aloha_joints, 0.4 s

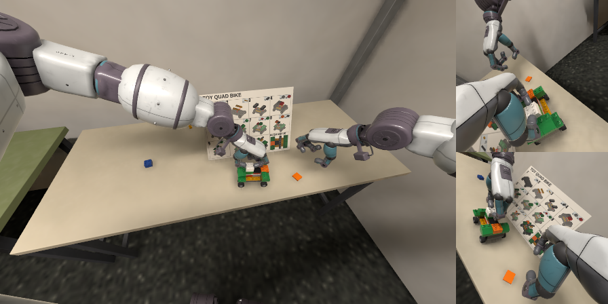R joints 130 74 -118 122 76 -37 11, 618 -273 128, 1 0 -100, 74 67 0, 26, tips 24 26 133, 25 90 135, 9 54 93. L joints 127 35 -120 116 89 -28 -4, 576 -42 87, -1 2 -100, -13 99 2, 13, tips 25 -34 133, 26 -80 135, 9 -55 79. Torso joints 420. Base. Head 6 51. Camera 218 8 607, 63 7 -77, 11 -99 0
[2.223, 0.603, -2.098, 2.026, 1.548, -0.494, -0.076, 0.11, 0.025, -0.034, 0.133, 0.026, -0.080, 0.135, 0.009, -0.055, 0.079, 2.274, 1.284, -2.068, 2.136, 1.335, -0.643, 0.185, 0.22, 0.024, 0.026, 0.133, 0.025, 0.090, 0.135, 0.009, 0.054, 0.093, 0.420, 0.000, 0.000, 0.000, 0.109, 0.885]

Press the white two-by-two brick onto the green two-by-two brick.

[2.223, 0.604, -2.096, 2.026, 1.551, -0.496, -0.080, 0.00, 0.025, -0.047, 0.128, 0.028, -0.066, 0.129, 0.009, -0.055, 0.079, 2.275, 1.284, -2.067, 2.136, 1.335, -0.643, 0.185, 0.22, 0.024, 0.026, 0.133, 0.025, 0.090, 0.135, 0.009, 0.054, 0.092, 0.420, 0.000, 0.000, 0.000, 0.109, 0.885]
